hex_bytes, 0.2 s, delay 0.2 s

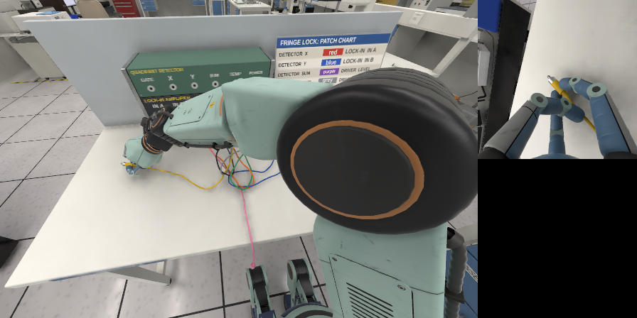R -342 386 319, -77 64 9, 63 77 -7, 20, tips 0 29 108, 11 5 145, -11 5 145. Base. Head -9 49. Camera 1276, 0 75 66, 100 0 0

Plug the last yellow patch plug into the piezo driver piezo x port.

7B97B764C8DF9E699EF79800800800800800800800800800800800800800800
